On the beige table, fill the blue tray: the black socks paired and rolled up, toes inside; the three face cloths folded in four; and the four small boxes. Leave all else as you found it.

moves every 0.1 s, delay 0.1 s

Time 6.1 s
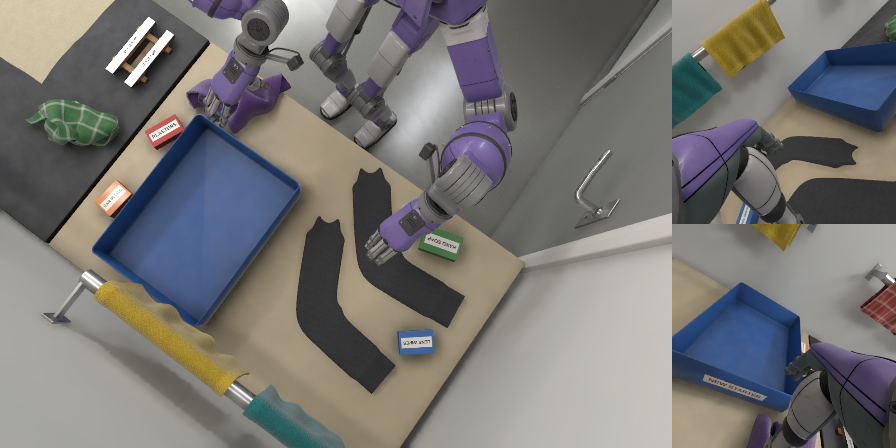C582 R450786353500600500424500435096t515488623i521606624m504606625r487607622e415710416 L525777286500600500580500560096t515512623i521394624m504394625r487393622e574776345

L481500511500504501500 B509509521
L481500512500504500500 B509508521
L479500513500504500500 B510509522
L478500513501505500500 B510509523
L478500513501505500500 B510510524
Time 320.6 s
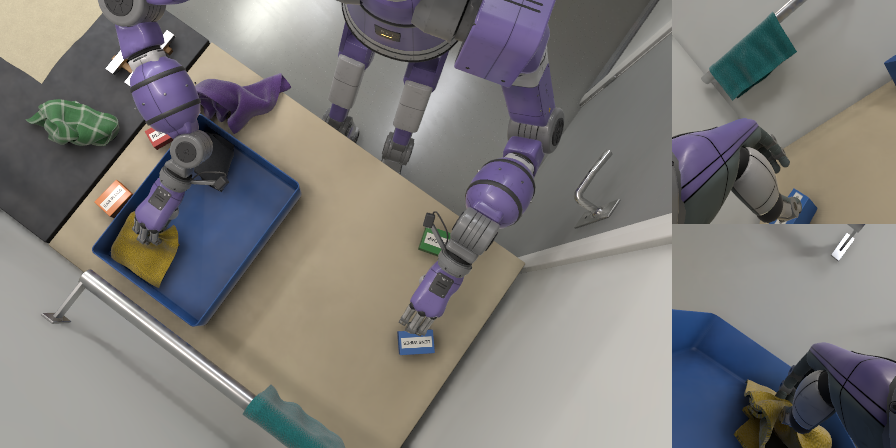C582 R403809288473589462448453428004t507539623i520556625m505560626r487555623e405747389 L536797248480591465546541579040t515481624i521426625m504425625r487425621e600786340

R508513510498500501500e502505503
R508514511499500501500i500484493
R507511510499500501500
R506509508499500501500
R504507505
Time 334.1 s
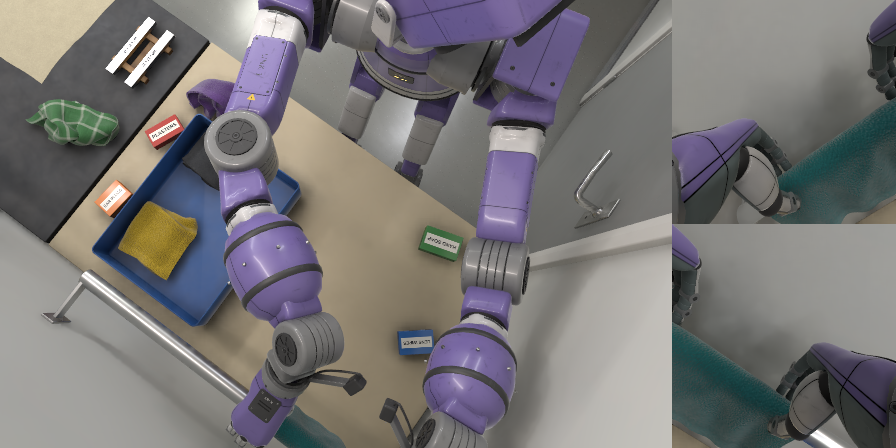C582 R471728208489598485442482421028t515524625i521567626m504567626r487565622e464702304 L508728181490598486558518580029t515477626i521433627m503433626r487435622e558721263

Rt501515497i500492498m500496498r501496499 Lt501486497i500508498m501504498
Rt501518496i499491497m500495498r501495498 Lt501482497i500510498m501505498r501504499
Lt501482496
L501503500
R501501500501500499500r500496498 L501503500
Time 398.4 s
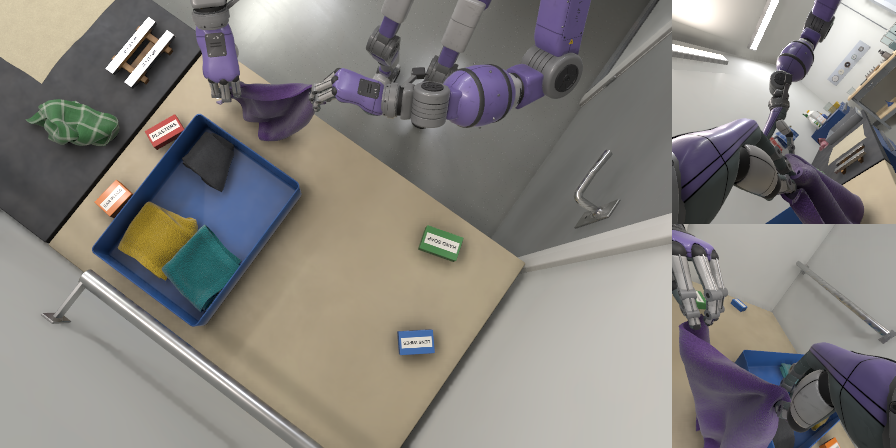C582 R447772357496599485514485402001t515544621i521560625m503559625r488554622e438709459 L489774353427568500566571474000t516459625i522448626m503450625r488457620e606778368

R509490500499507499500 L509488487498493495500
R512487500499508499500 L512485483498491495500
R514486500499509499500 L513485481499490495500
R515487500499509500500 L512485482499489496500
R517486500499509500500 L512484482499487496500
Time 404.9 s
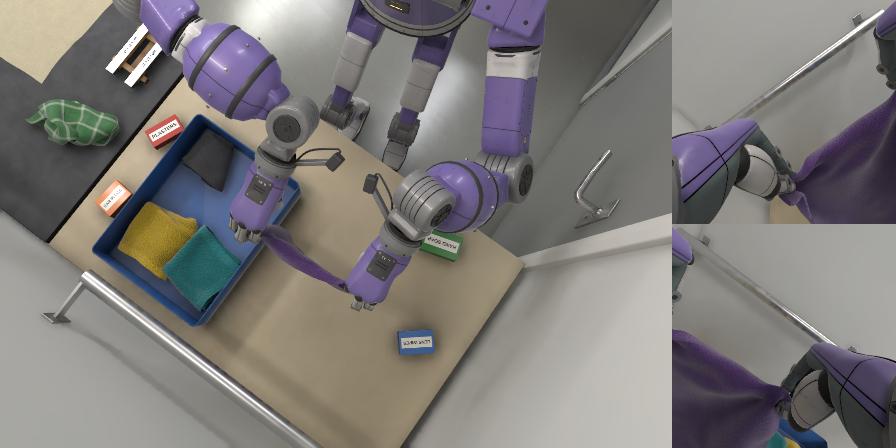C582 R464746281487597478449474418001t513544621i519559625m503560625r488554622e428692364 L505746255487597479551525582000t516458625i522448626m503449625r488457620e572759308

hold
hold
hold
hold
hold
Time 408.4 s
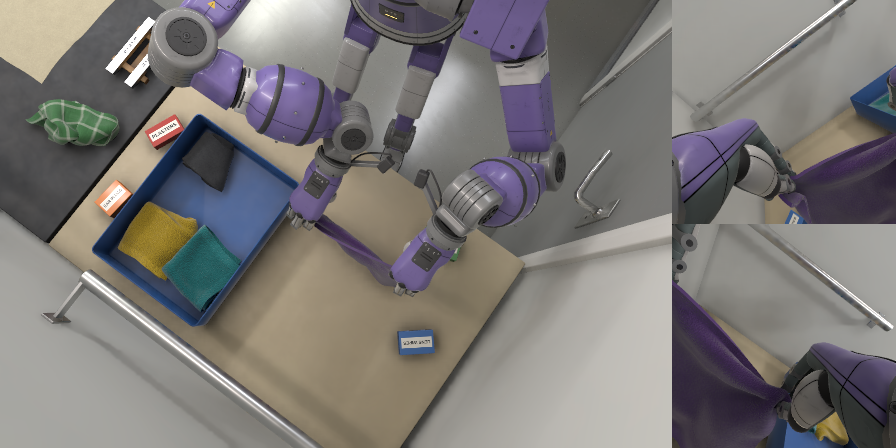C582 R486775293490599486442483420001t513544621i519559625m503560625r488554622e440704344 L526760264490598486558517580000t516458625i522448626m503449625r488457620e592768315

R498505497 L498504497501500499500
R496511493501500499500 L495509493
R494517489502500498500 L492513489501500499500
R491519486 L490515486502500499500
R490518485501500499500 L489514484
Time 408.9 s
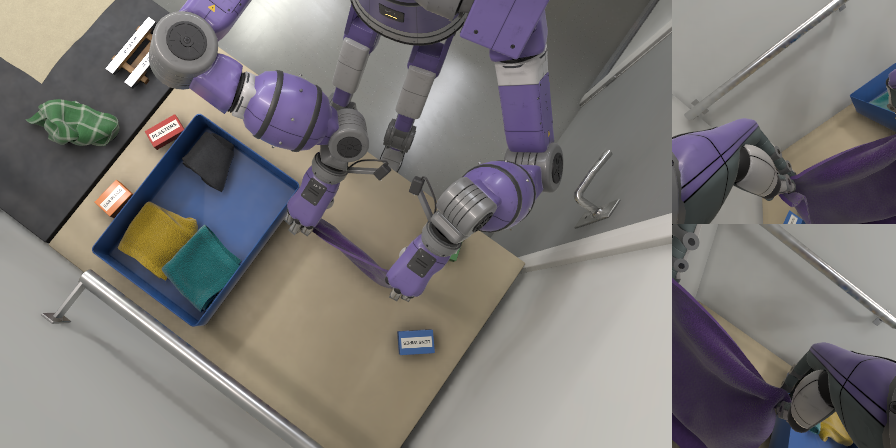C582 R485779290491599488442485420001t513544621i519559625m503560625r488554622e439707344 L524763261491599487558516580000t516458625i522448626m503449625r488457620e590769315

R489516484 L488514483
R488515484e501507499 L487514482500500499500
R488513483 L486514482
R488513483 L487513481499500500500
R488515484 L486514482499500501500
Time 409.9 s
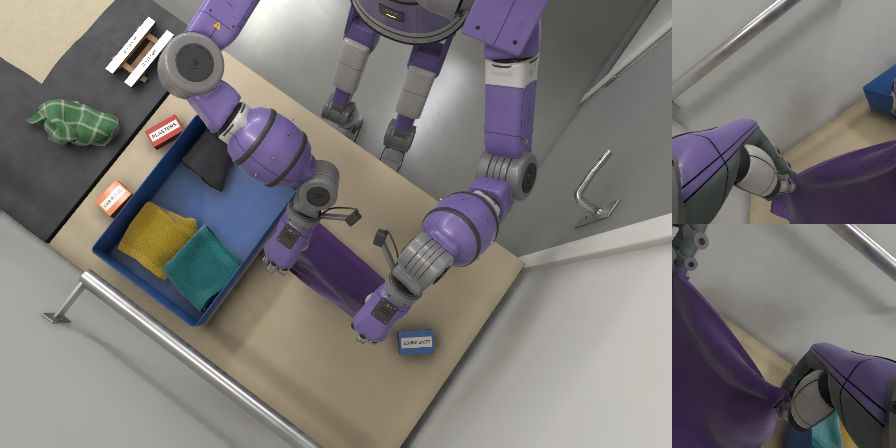C582 R473795273490599487442483420001t513544621i519559625m503560625r488554622e440719343 L509778242490599486558517579000t516458625i522448626m503449625r488457620e578769312

R489514486496500502500 L487515483496500503500
R490514486495500503500 L488516484495499504500
R491515486495500503500 L489517484494499504500
R491515488495500504500e505518500 L490518486493500505500
R492516489495500504500e504522501 L492520489492500506500
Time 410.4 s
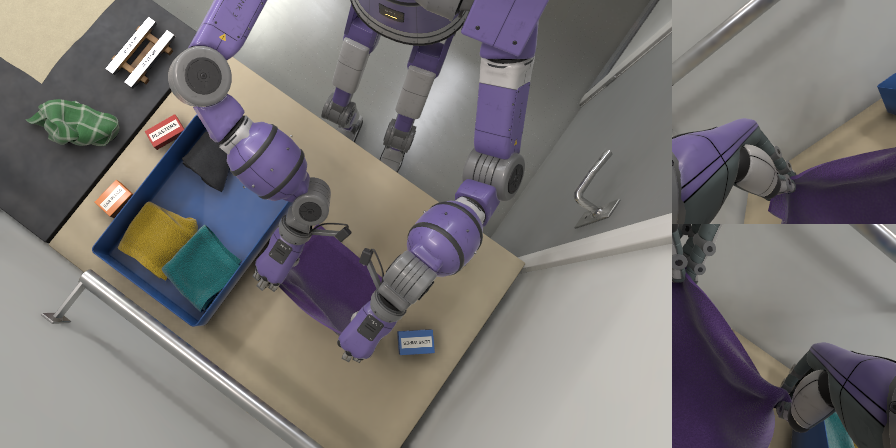C582 R467803264485597480443475422001t513544621i519559625m503560625r488554622e441728342 L503787233485596479557526578000t516458625i522448626m503450625r488457620e572771313

R495516494495500503500e504520501 L497523496491500506500
R499515499496500502500 L503523503492500506500
R503509504497500502500 L508517511494500504500
R506508508 L512515517497500502500
R505505507 L510510515
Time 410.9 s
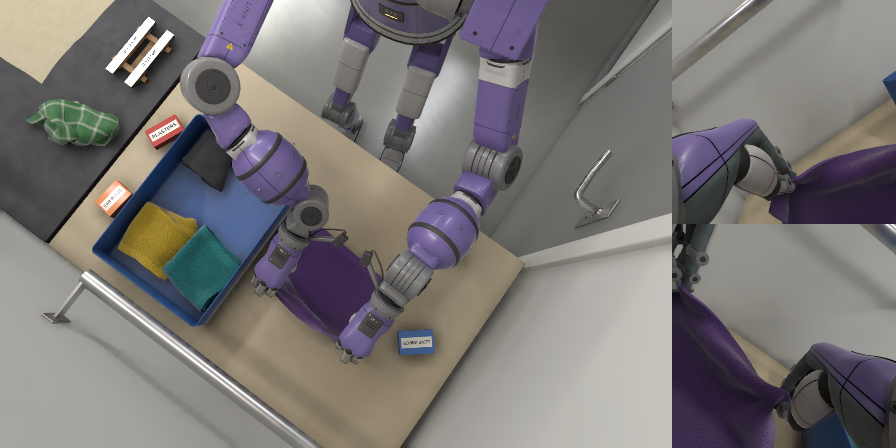C582 R465810262480594473445466424001t513544621i519559625m503560625r488554622e443736343 L502798231476591466554542573000t516458625i522448626m503450625r488457620e575778321

R503504505 L507506510499500501500
R501502502 L503502504
hold
L500500500
hold
hold
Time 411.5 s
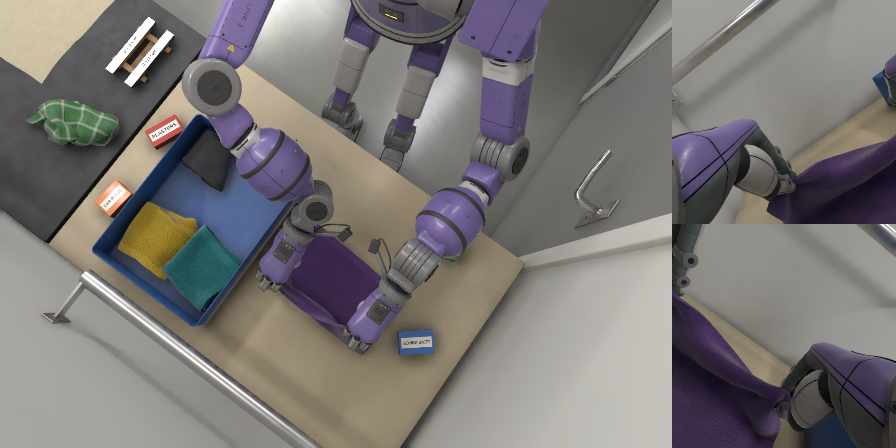C582 R466812264480594473445466424001t513544621i519559625m503560625r488554622e444738343 L505801236474590465553544573000t516458625i522448626m503450625r488457620e579782326

hold
hold
L500501500
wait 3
R502500502500501500500 L504502503
R504501504 L508504507501501500500
R507502505501501499500 L511506510
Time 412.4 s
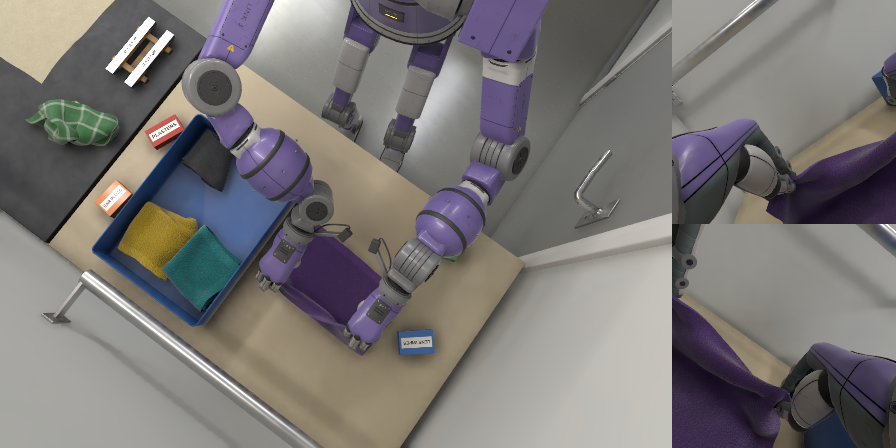C582 R466812264480594473445466424001t513544621i519559625m503560625r488554622e444738343 L505801236474590465553544572000t516458625i522448626m503450625r488457620e580782326

R508502506501501499500 L513507511501501499500
R508503507501501499500 L514509512501501499500
R508503507501501499500 L514509512501502499500
R508503506502502499500 L513509512502502499500
R508503506502502499500 L513509512503501498500
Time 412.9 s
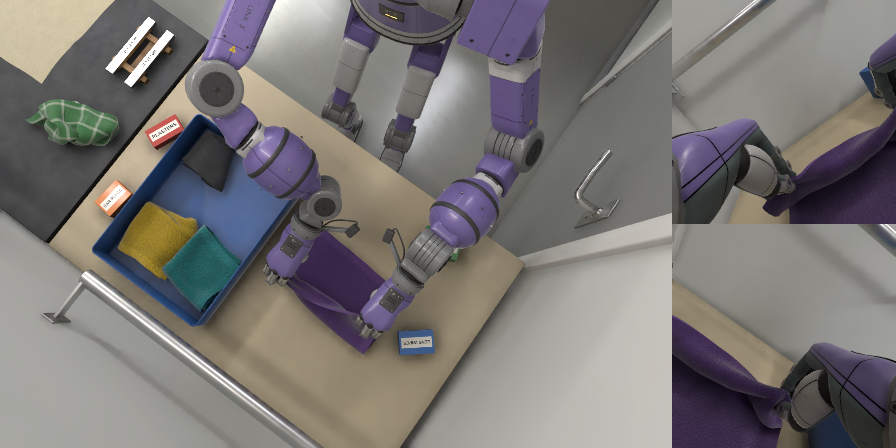C582 R470813268481595475442468425001t513544621i519559625m503560625r488554622e445739343 L512805243475591467555542572000t516458625i522448626m503450625r488457620e588783331

R508503506502501498500e504499498 L513510511503501498500
R508504507503501498500 L512510511503502497500
R508504507503502498500 L512511510504502497500
R509505507503502497500 L512512511505501496500
R508504506503501497500 L511511510505501496500
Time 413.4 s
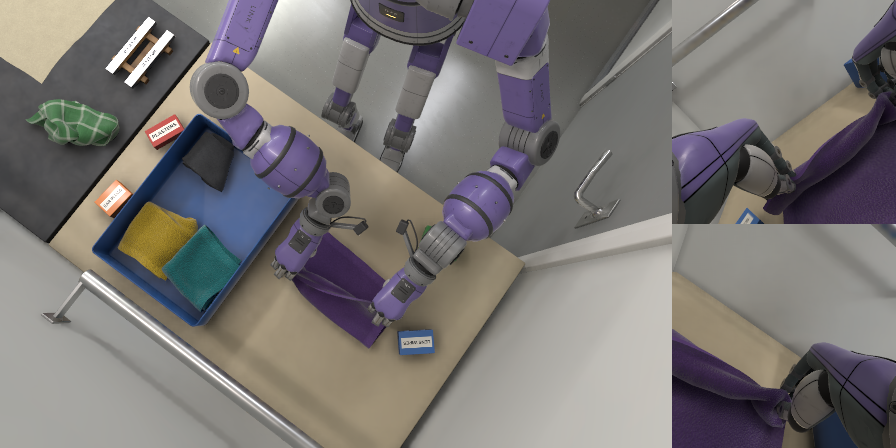C582 R475815272483596480439474425001t513544621i519559625m503560625r488554622e447740342 L519811249478594473559535573000t516458625i522448626m503450625r488457620e595782334

R508505506504501497500 L511513510506501495500
R507506506505501496500 L510514509507501494500
R506506506505501496500 L508514508508501493500
R504506505504500497500 L506511505507500494500
R503504503502500498500 L504508503505500496500
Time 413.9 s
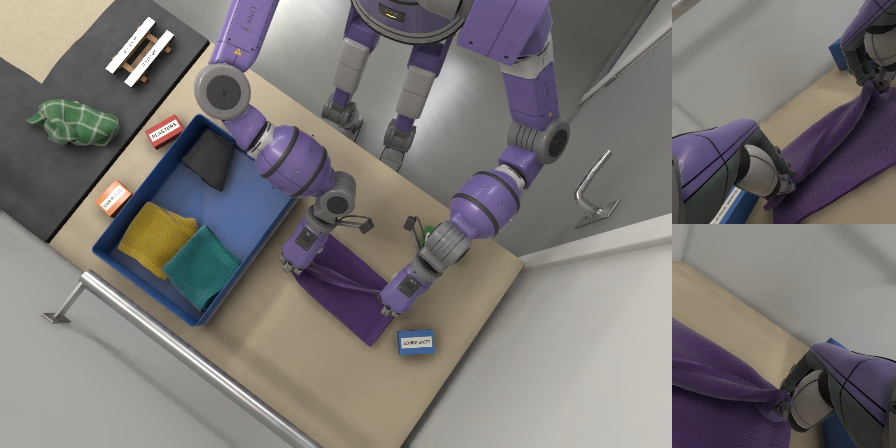C582 R480818275489599487436483425001t513544621i519559625m503560625r488554622e447741342 L525818255487598485563520575000t516458625i522448626m503449625r488457620e598781334

R501502502 L502504502503500498500
hold
R500500500 L501500500
hold
hold
R501499503t504513494i501489496m501493497r500503500
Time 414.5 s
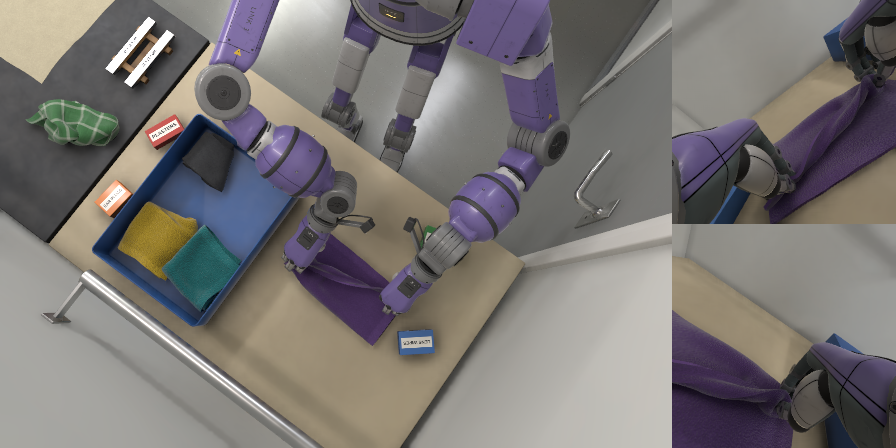C582 R481819276491599489436486424001t513544621i519559625m503560625r488554622e447742343 L526820256491599489564514576000t516458625i522448626m503449625r488457620e598780333

R502498507t503500500i501496499m501498499r500506500
R501497508t502484503i501507501m501506500r500510500
R501496508t502488503i500503501m501502500r500506500
R501495507t501483502i500509500m500507500r500509500e496494500
R501493507t500486501i500511500m500510500r500509500
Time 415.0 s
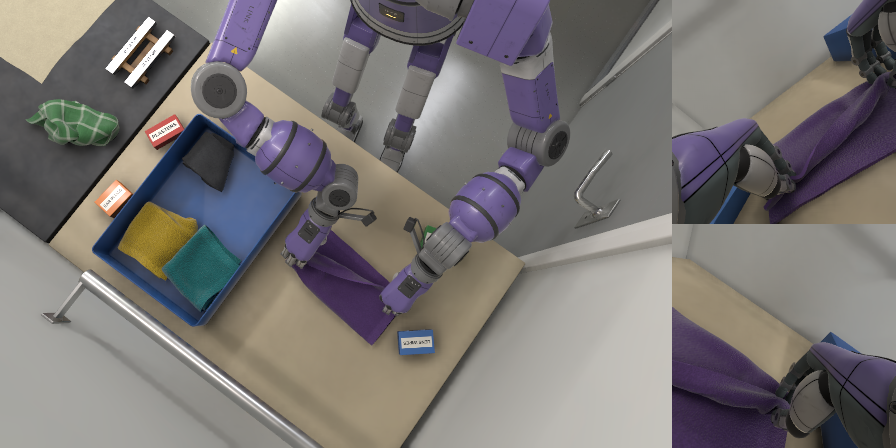C582 R481818280491599489436486424017t515532624i521563626m504563625r488562622e446741343 L526820256491599489564514576000t516458625i522448626m503449625r488457620e598780333

R502490508i500511500m500511500r500509500
R502487508m500507500r500508500
R502485508
R503485508
R503485507
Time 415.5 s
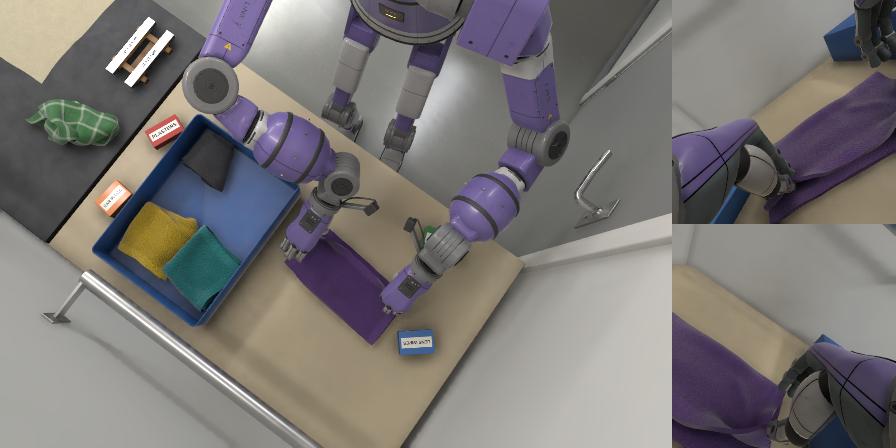C582 R482811284491599489436486424040t515519625i521574626m504574625r488575622e443738344 L526820256491599489564514576000t516458625i522448626m503449625r488457620e598780333

R502487506
R501493504e499493499
hold
hold
hold
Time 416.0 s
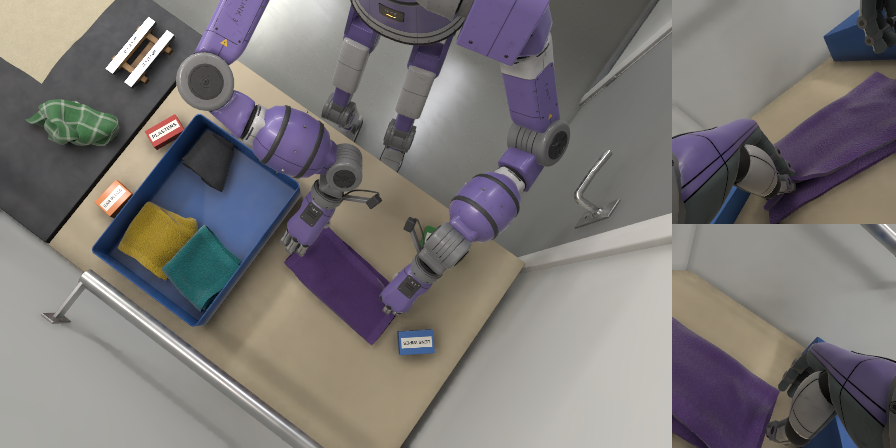C582 R483807286491599489436486424040t515519625i521574626m504574625r488575622e442734344 L526820256491599489564514576000t516458625i522448626m503449625r488457620e598780333

L502500502
L504500505t503467484i496521490m502508496
L506500506t502477490i497514494m502503498r499495501
L506499506t500489496i498507497m501501499r499493501
L505498506t499505499i499495499m500493500r499485502
L505498506t500502500i500500499m500498501r500493501
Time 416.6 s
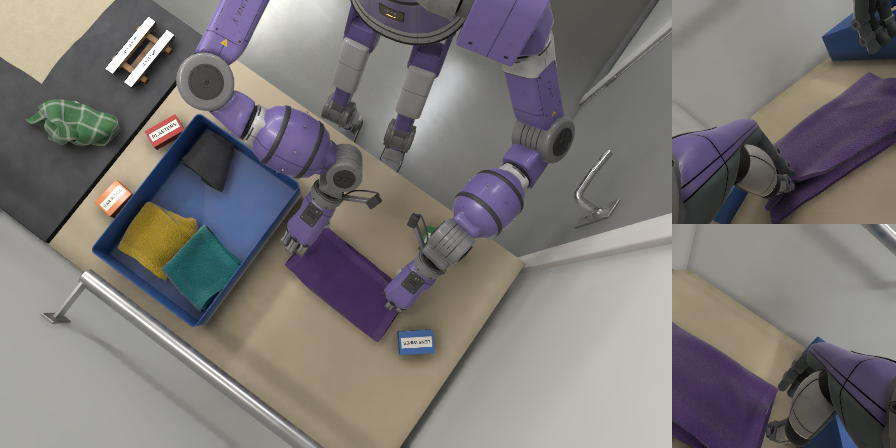C582 R483807286491599489436486424040t515519625i521574626m504574625r488575622e442734344 L529820258491599489564514576000t515458625i521447626m504448625r488453621e601780335

L504497506t500508500i499495499m500493501r500492500
L504496505t500505500i499498499m500497501r500498500
L504493505t500510499i499492498m500492500r500493500
L505490505t500511500i500489500m500489500r500489500
L505486504t500515500i500485501m500485500r500489500
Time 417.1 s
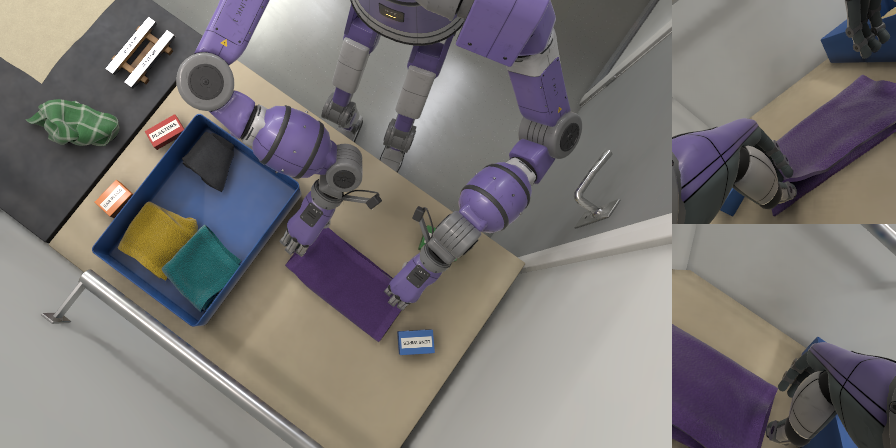C582 R483807286491599489436486424040t515519625i521574626m504574625r488575622e442734344 L531818261491599489564514576009t515465624i521441625m504441626r487442622e604779336

L504484502t500514500i501486501m500487500r500487500
L502489501m500491500r500489500
hold
hold
hold
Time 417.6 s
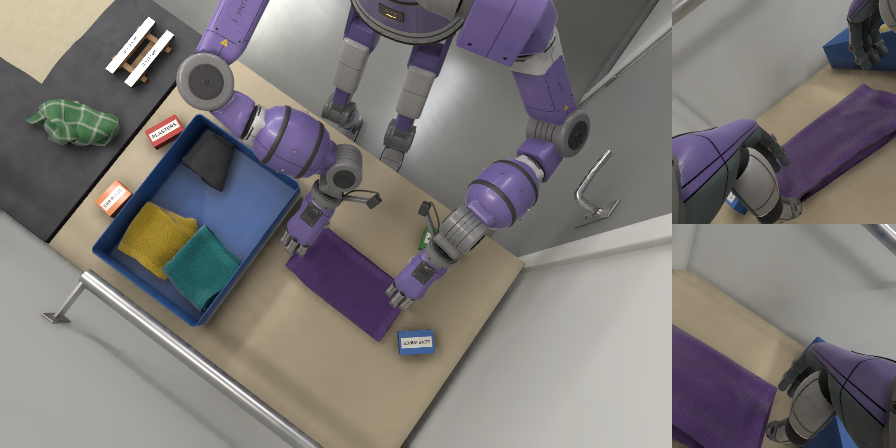C582 R483807286491599489436486424040t515519625i521574626m504574625r488575622e442734344 L533812262491599489564514576044t515483624i521424625m504424626r487424621e607777336

R501499499501496500500t500498500i500502500m500502500r500502500 L501498498500499500500t500502500i500498500m500498499r500498500
R503499498501491500500t500493500i500507500m500507500r500507500 L502496496499498500500t500507500i500493500m500493499r500493500
R503499497501487500500 L502495494498498501500t500507500i500493500m500493500r500493500
R503499496502484499500 L502494493498497501500
R504498496502483499500 L503493493499497501500
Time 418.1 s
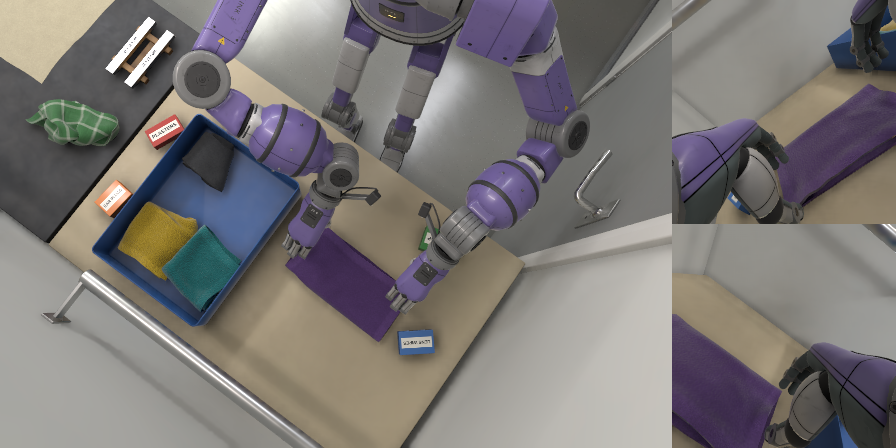C582 R484807285492599489445487417051t515514625i521580626m504580625r487580622e440733344 L533811261490599488562516577055t515488624i521418625m504418625r487417621e607777336

R504497496502483499500e491490504 L503493493499497501500r500499500
R505498496501483499500e492489504 L503493493498497501500
R504498496501483499500 L503493493498497501500
R504498496502483499500 L503494493498497501500
R504499496502483500500 L503494493498497501500
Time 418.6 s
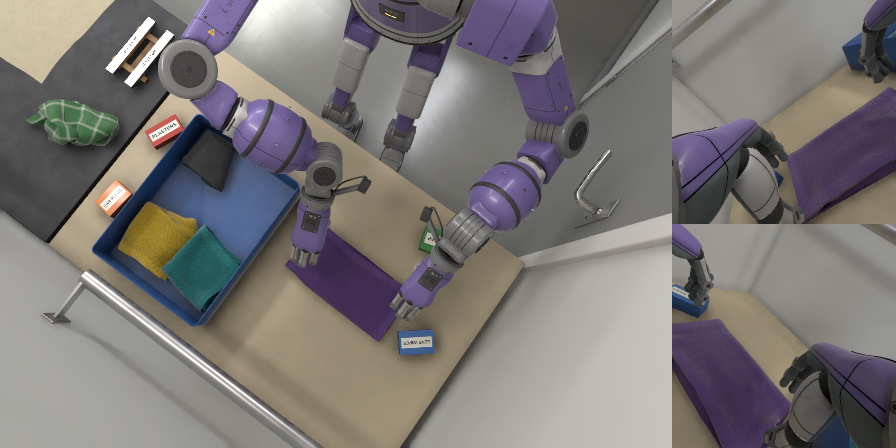C582 R486806283497600491474490404054t515512625i521581626m504581625r488582622e435728347 L535807257489598484557519580059t515490624i521416625m504416625r487415621e606777335

R504498496502483500500 L503494492498497501500
R504498496501483499500 L502494492499496501500
R505499495501483499500e498490500 L502495492499496501500
R506501494502483500500 L502495492498497501500t500502500i500498500m500498500r500498500
R509502492502483500500 L503494490498496501500t500508500i500492500m500492500r500492500
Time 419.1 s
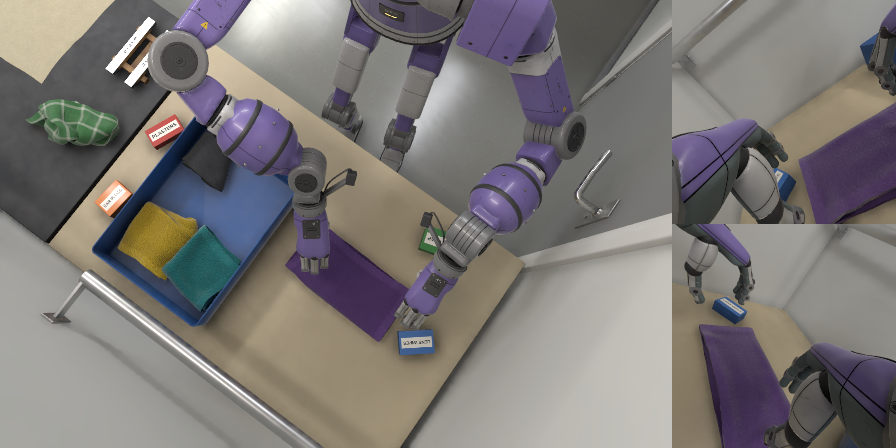C582 R489805281500600493506493400054t515512625i521581626m504581625r488582622e432724348 L536804253489597481552522583059t515491624i521416625m504416625r487415621e605777334

R510503491501483500500 L503493488498495501500
R511505491501483500500 L502494487498495501500
R513505490501483500500 L502495486498495501500
R514505489501484500500 L503495485498494501500
R514506489501483500500e522494487 L503496485498494501500
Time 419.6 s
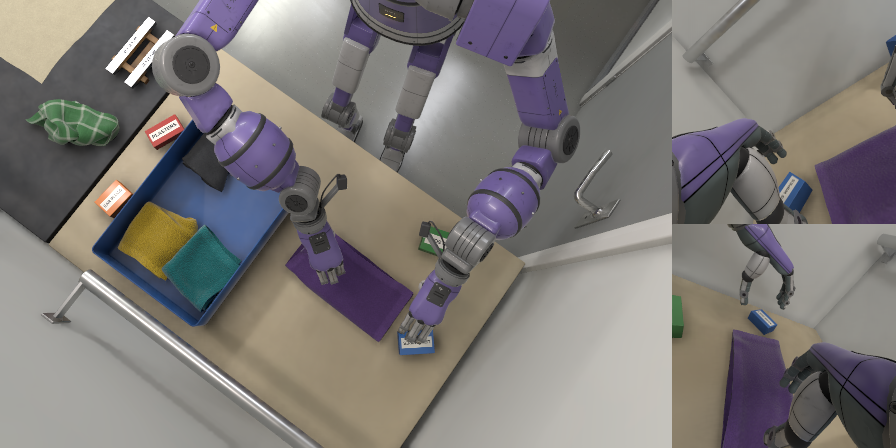C582 R495807276501600496537496407054t515512625i521581626m504581625r488582622e438720344 L537800246488597476544526586075t515498624i521408625m504408625r487408621e602778333

R512506490500485500500e520497489 L502497487499495501500
R511505490500486500500e517502491 L502496488499495501500
R511505490500486501500 L502496488498495500500
R513506489500484501500 L502496487498495500500
R512506491501485500500 L501496488499496501500
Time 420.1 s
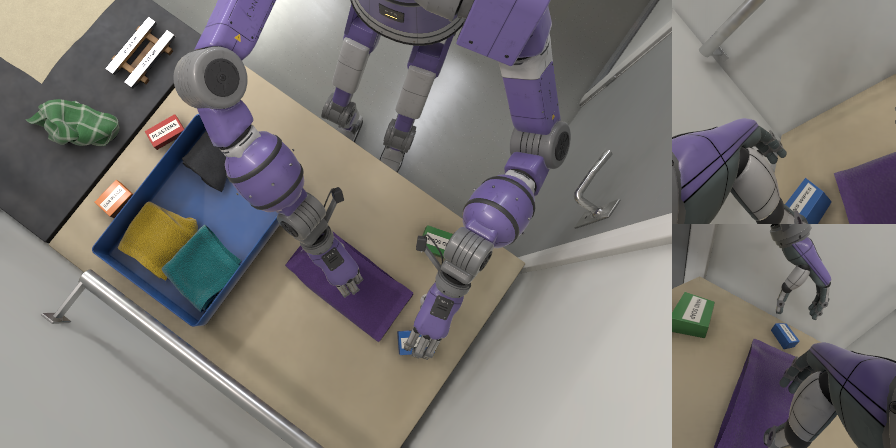C582 R501810271501600498562497422054t515512625i521581626m504581625r488582622e447721339 L539798239490596473535529589075t515498624i521408625m504408625r487408621e598779330

R508504494501489500500 L501498491499497500500
R505502497500493500500 L501498495499498500500
hold
hold
hold
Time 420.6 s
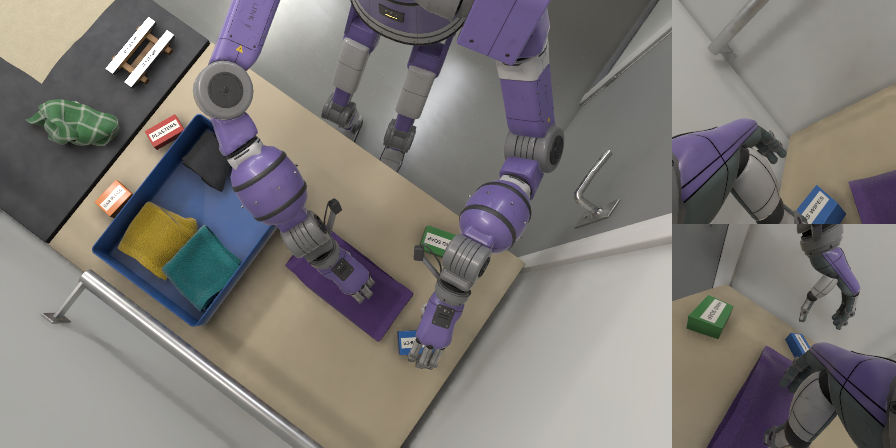C582 R506812268502600499575498434054t515512625i521581626m504581625r488582622e449734339 L539797234490595471530531590075t515498624i521408625m504408625r487408621e595779328

R500504499
R501508499500499500500
R501512499500498500500
R501515498500497500500
R501516498499497500500
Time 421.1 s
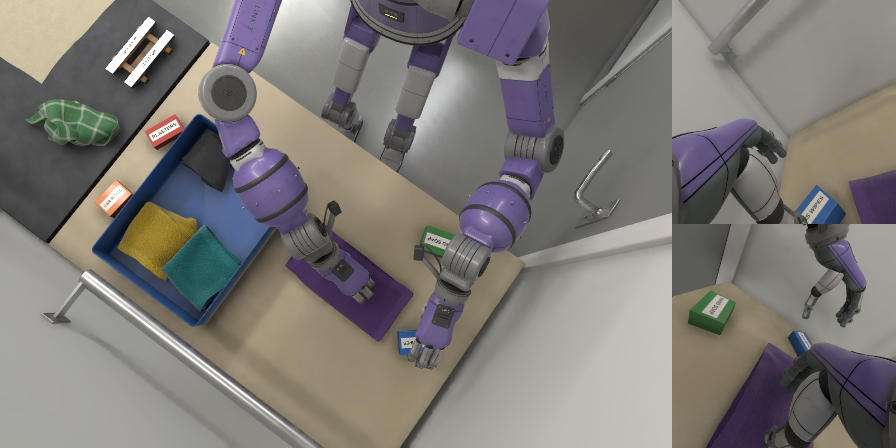C582 R506816267502600499576498435054t515512625i521581626m504581625r488582622e451737339 L539797234490595471530531590075t515498624i521408625m504408625r487408621e595779328

R502515499499498500500
R501511499500498500500
R500508499
R500504499
hold
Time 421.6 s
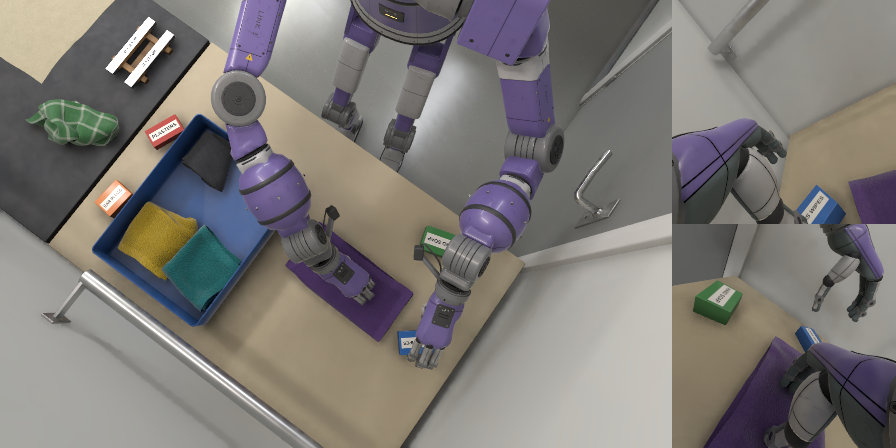C582 R506822267502600499578498438054t515512625i521581626m504581625r488582622e454744340 L539797235490595471530531590075t515498624i521408625m504408625r487408621e595779328

hold
R500502500500500501500t500504500i500497500m500498500r500497500
Rt500510499i500496500r500494500
Rt501520497i500490499m500495499
Rt502530493i500484497m500492498r500495500
Rt503530491i500482496m500490498r500496500
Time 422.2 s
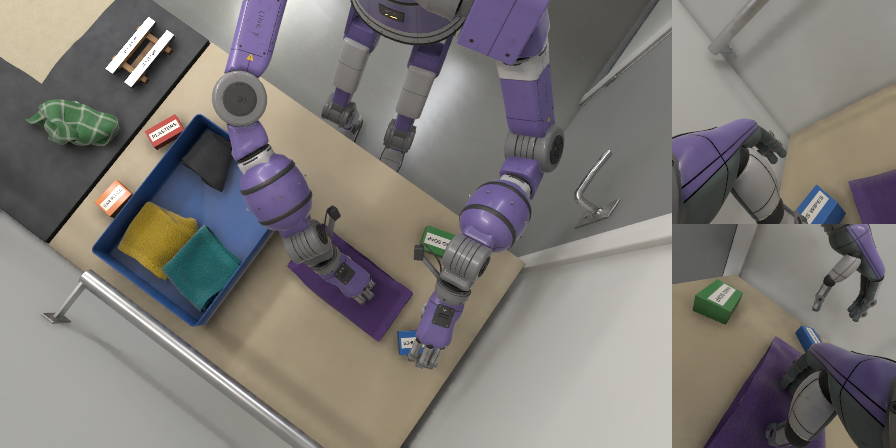C582 R506822266501600499578498438043t515520624i521577626m504579625r488577622e455744340 L539797235490595471530531590075t515498624i521408625m504408625r487408621e595779328

Rt502522493i500485497m500490499r500494500
Ri500489498m500492500r500493500
Rt500509498i499489498m500493500r500493500
R500500500500500499500t501510497i499488497m500493499r500493500
Rt501511496i499487496m500493498r500494500
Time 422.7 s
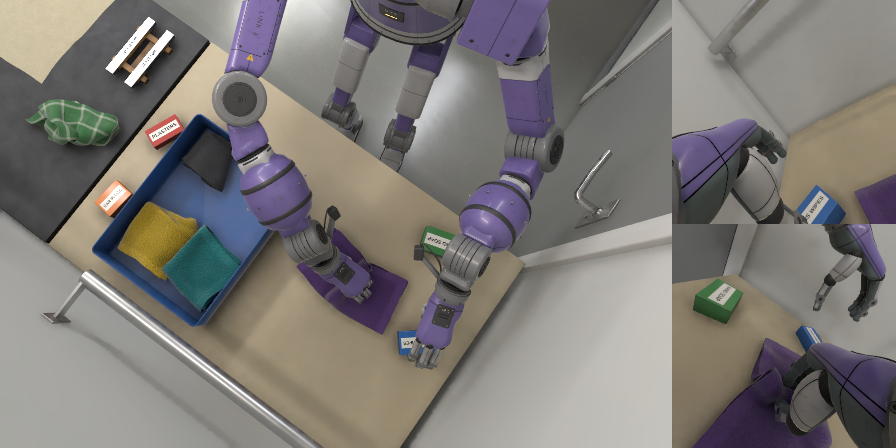C582 R506822267501600499578498438007t517544619i521564624m504567624r488568622e455744340 L539797234490595471530531590075t515498624i521408625m504408625r487408621e595779328

R499501500t501512495m500493498r500495500
R499501500499500500500t501513495i500486496
R499501500499500499500t501514494i500485496m500493499r500497500
Rt501515493i500485495m501493498
Rt501516493i499484495m501492498r500497499
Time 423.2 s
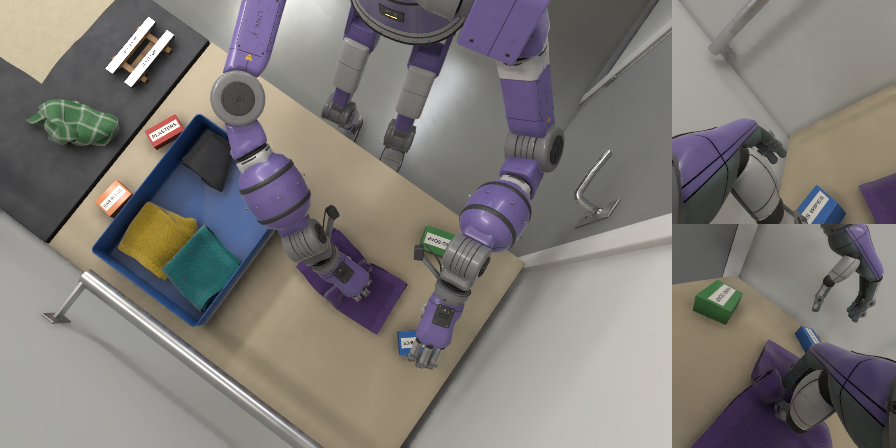C582 R506822266503600498578496438004t517544620i521563625m504563624r488562622e454744340 L539797234490595471530531590075t515498624i521408625m504408625r487408621e595779328

R500501500499500499500t501517492i499484494r500497499
Ri499483494m500492497
R499501501499500499500t501518492m500492497r500498500
Rr500498500
hold
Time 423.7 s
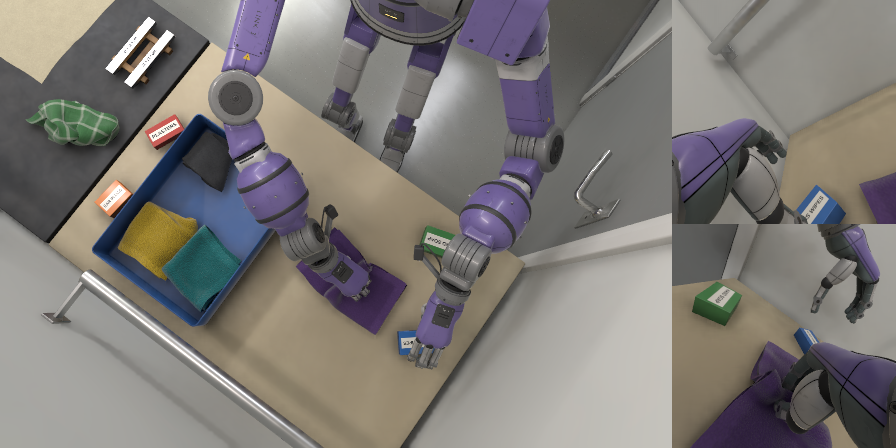C582 R506822267504600496578494438003t517544620i521562625m504562625r487559622e453745341 L539797235490595471530531590075t515498624i521408625m504408625r487408621e595779328

Ri499482494m500491497
Rt501518491
Ri500482493r500498500
R500502500t502520491i500481493m501491496
R500501500
R500498500e501494498
R500495500m500490496r500498500e499492498
R500490500
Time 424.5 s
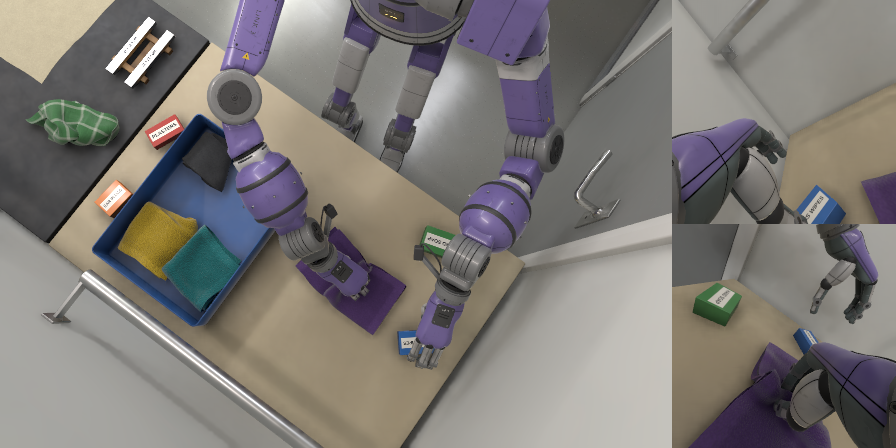C582 R506821267505600496578494438003t517544621i520562626m504561625r487557622e453744341 L539797234490595471530531590075t515498624i521408625m504408625r487408621e595778328

R500488501
R500486500t502521490i500481493
R500487500
R500490499
R500491499i498480492m501490496r500499499
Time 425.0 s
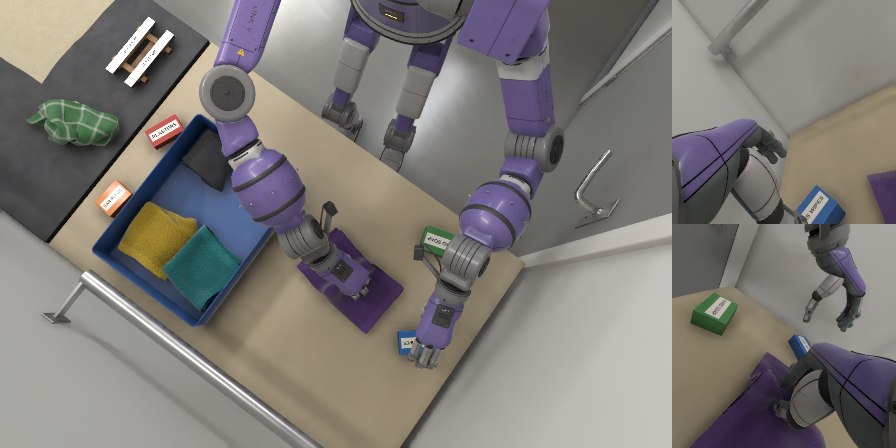C582 R506814267504600496578494438002t518544622i522562626m504560625r487555622e450739340 L539797234490595471530531590075t515498624i521408625m504408625r487408621e595778328

R500488501501500500500
R499482501t501522489
R498475502500500501500r500499500
R497469502e491473500
R497467502501501500500
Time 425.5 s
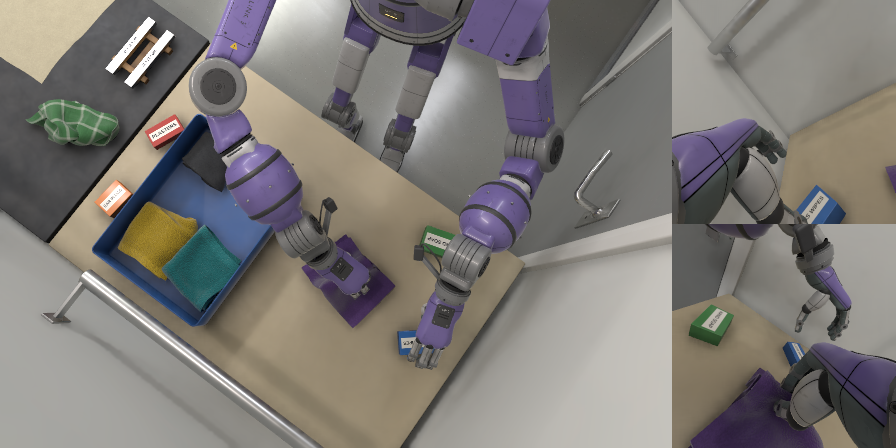C582 R505805267504600496578495438002t517544622i520561626m504560625r487554621e447733340 L539797234490595471530531590075t515498624i521408625m504408625r487408621e595778328

R498467502
R498468502
R497467502500500501500
R498475502
R499483501e498486501
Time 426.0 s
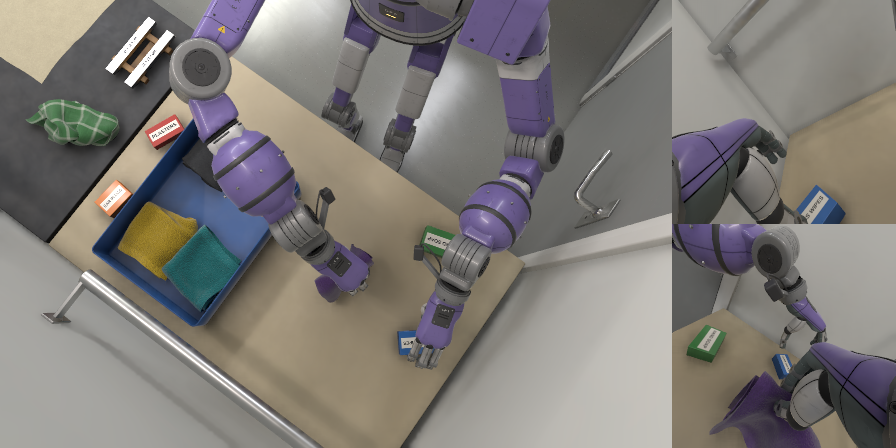C582 R504787268503600497578496437002t517544622i520561626m504560625r487554622e443720341 L539797234490595471530531590075t515498624i521408625m504408625r487408621e595778328

R499493500
R500498500 L500500499
hold
R500500500
hold
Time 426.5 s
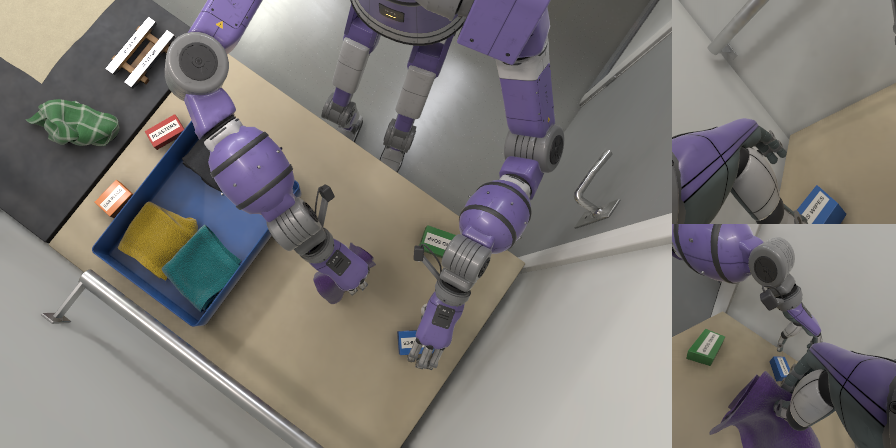C582 R504784268503600497578496437002t517544622i520561626m504560625r487554622e442716342 L539797234490595471530531590075t515498624i521408625m504408625r487408621e595778328

hold
hold
hold
hold
hold
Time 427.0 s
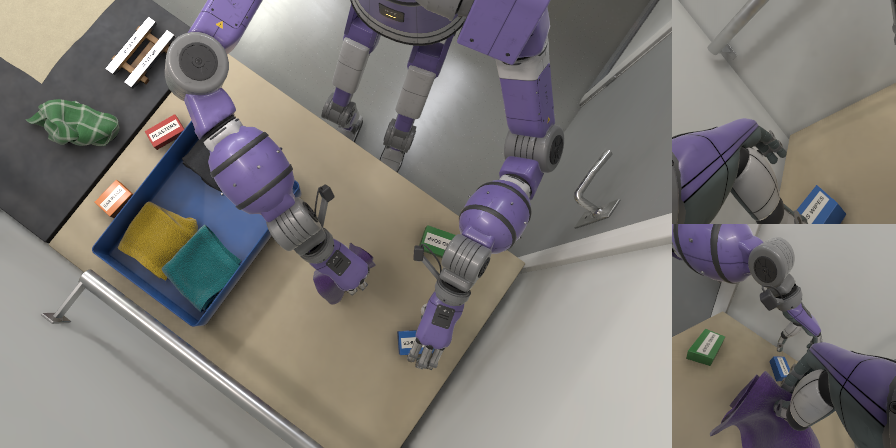C582 R504784268503600497578496437002t517544622i520561626m504560625r487554622e442716342 L539797234490595471530531590075t515498624i521408625m504408625r487408621e595778328

hold
hold
hold
hold
hold
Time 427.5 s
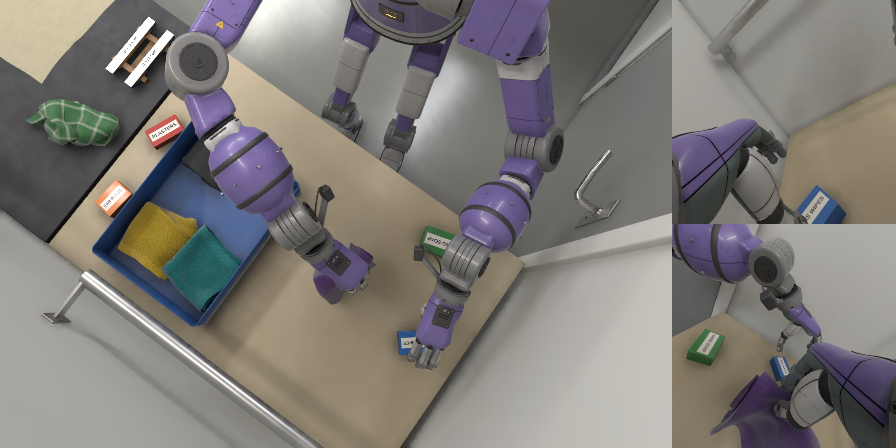C582 R504784268503600497578496437002t517544622i520561626m504560625r487554622e442716342 L539797234490595471530531590075t515498624i521408625m504408625r487408621e595778328

hold
hold
hold
hold
hold
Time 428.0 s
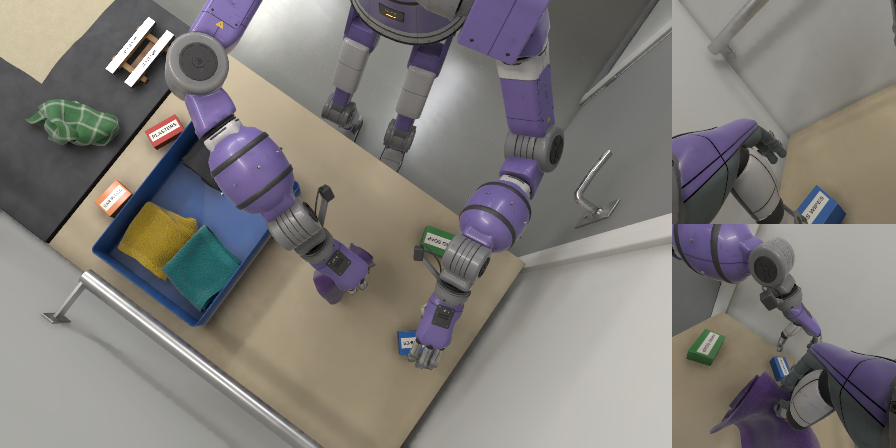C582 R504784268503600497578496437002t517544622i520561626m504560625r487554622e442716342 L539797234490595471530531590075t515498624i521408625m504408625r487408621e595778328

hold
hold
hold
hold
hold
R499499500500501500500
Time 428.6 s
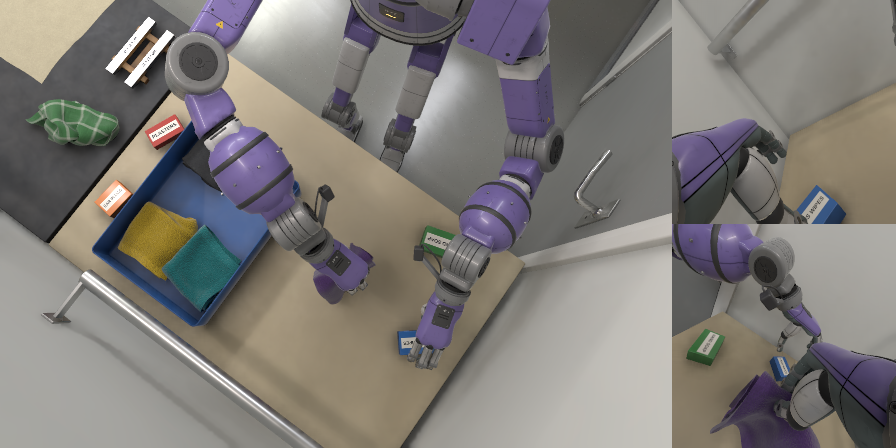C582 R504784268503600497578496437002t517544622i520561626m504560625r487554622e442716342 L539797234490595471530531590075t515498624i521408625m504408625r487408621e595778328

R495492502500503500500
R489483505500506500500
R483474507500509500500
R479471509501511500500
R477474510501513500500e486467517
